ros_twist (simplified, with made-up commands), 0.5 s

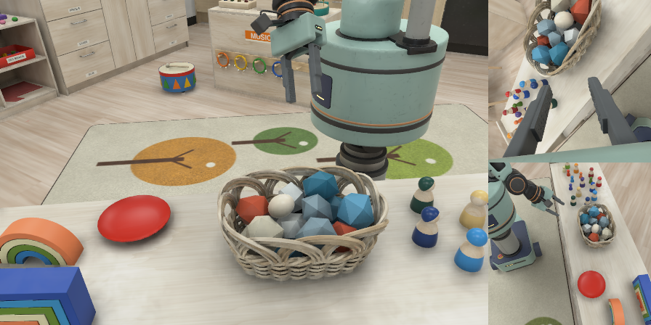R 347 401 183, 9 63 -77, 57 -67 -48, 44. Camera 557 991 450, -14 -83 -53, -98 20 -4

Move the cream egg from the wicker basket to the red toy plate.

twist: {linear: {x: 0.019, y: 0.119, z: -0.022}, angular: {x: -0.48, y: -0.13, z: -0.45}}
gripper: {position: 0.044}
